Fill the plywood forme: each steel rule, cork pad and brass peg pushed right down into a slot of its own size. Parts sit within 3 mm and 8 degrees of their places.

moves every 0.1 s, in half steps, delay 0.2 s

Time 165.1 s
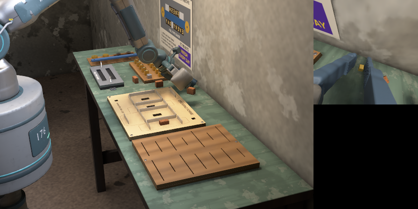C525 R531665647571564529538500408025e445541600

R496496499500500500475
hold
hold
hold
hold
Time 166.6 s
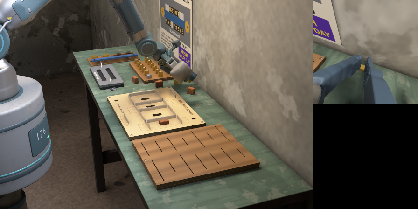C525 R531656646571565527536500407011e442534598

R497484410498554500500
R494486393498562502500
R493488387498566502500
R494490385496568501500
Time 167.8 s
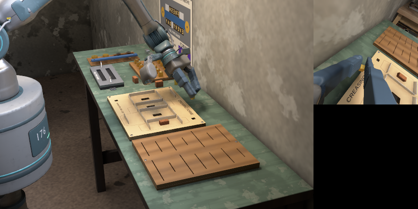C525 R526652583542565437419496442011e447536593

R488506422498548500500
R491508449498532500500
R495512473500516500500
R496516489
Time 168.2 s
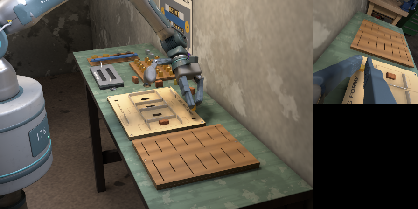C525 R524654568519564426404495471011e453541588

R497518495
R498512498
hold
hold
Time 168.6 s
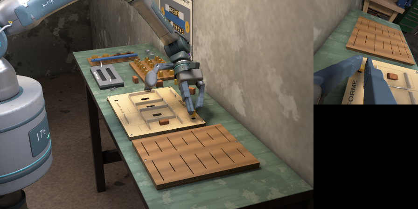C525 R523658566516564425403495475011e455545587

hold
R498500500
R498504500
R498508500498500502500
R498508500
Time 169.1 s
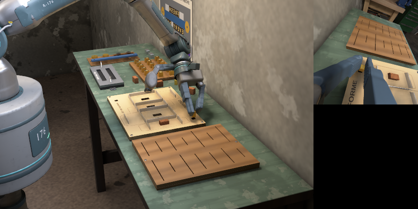C525 R524659566516564425403495475011e456546587

R498508498
R496506497
R496506497
hold
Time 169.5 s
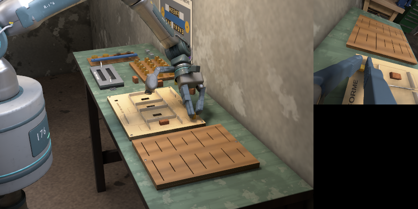C525 R524661566516564425403494475010e456548588

R498498498
hold
hold
hold
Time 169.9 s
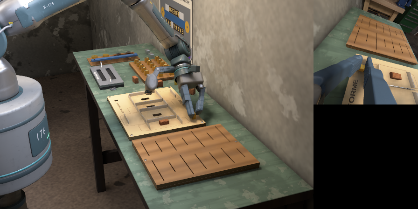C525 R524661566515564424403494475010e456548588

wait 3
R497500495
R497504495
R497506495
R497508495
hold
R498498498
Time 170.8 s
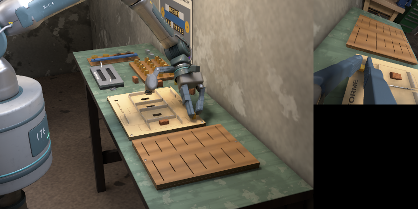C525 R524661566516564425403494475010e456548588

hold
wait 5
R499500496
R499502496
hold
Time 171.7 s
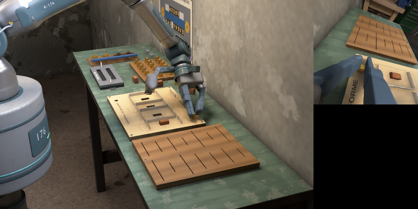C525 R524661566516564425403494475010e456548588

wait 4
R497502495
hold
R498502498
R498502500
R498502498
R501502496
hold
hold
hold
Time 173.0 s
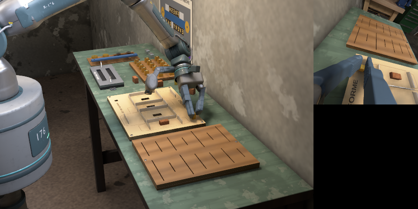C525 R524661566515564425403494475010e456548588

R501502494
R502502492
R498502491
R497502493500500498500
hold
R495502493
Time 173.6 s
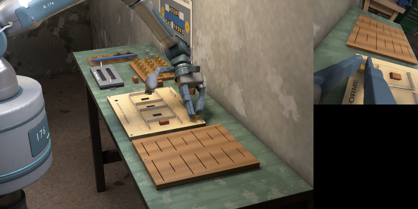C525 R524661566516564425403494475011e456548588

hold
R495500495
R494502497
R496502497500498500500
R496504497
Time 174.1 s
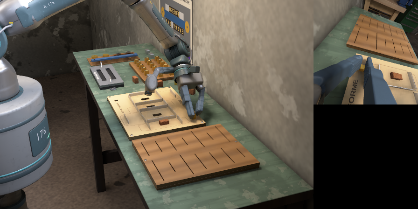C525 R524661566516564425403495474011e456548588

hold
R496500497
R496500497
R498502498500500498500
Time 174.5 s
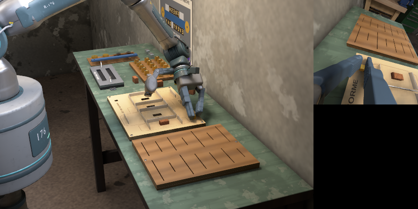C525 R524662566517564425404495473011e456548588

hold
R498504498
R498506498500500500500
hold
R498504498500500500500
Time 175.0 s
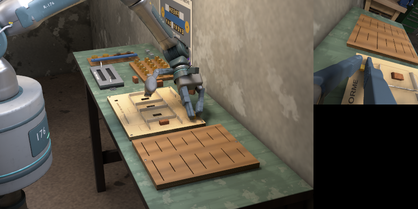C525 R524662566518564425404496473011e456548588

R498502498500500500500
hold
hold
R498496498
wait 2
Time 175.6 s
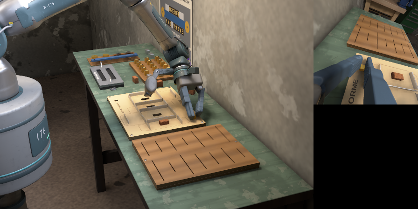C525 R524662566518563425404495474011e456549588

hold
hold
R498496498500500500510
R498498498500500500508
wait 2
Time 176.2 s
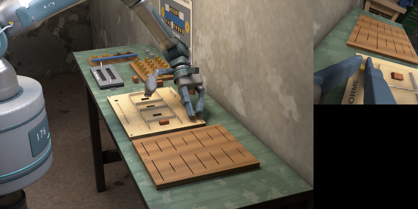C525 R524662566518564425404495473011e456548588

hold
R496498499
R494498499
hold
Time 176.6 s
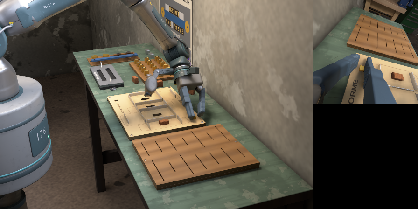C525 R524662566518563425404495473019e456548588

hold
R496498497
hold
R496496497
R496488497
R498478498
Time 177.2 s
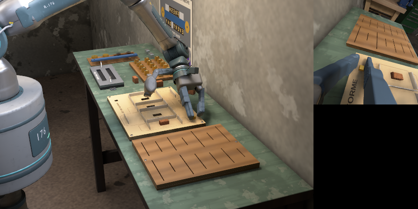C525 R523662566518563425404495473019e456548588

R498474498
R498480500
R503488507501496496500
R510494512503494494500
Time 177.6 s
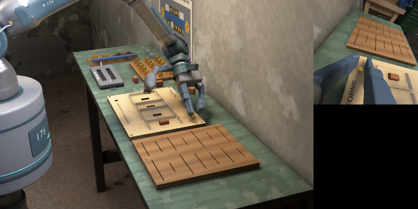C525 R523658566518564425404495473019e455545588

R510498512503494494500
R509502508503496496500
R503502505
R500498500500498498500
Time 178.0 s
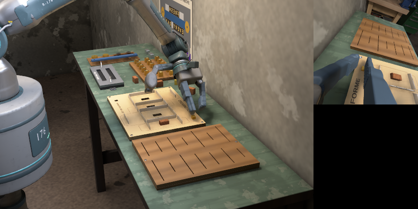C525 R525658569523564427405499470019e455544588

hold
hold
hold
R498502500
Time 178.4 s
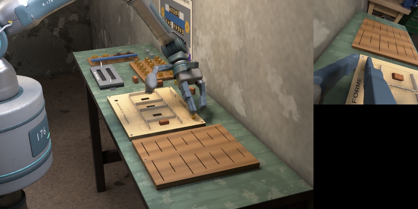C525 R526658569524564427405500469019e454544588

R496504499
R496504497
R498504498
hold
R498496498
